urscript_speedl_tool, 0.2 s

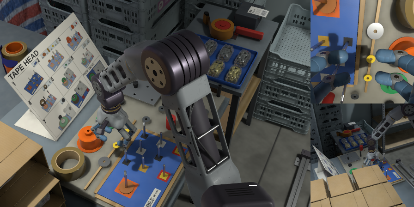R -137 1035 837, -1 100 0, -94 -1 35, 36, tips 18 -26 131, 18 26 131, -18 26 131, -18 -26 130. Base. Camera 1169, 0 72 69, 100 0 0

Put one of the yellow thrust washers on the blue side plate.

speedl(in_tool([-0.097, 0.064, 0.069, 0.00, -0.01, -1.76]), a=5)
rq_move(183)
set_thumb([0.000, 0.000, 0.000])
set_index([0.000, 0.000, 0.000])
set_middle([0.000, 0.000, 0.000])
set_ring([0.000, 0.000, 0.000])
set_base([0.000, 0.000, 0.00])
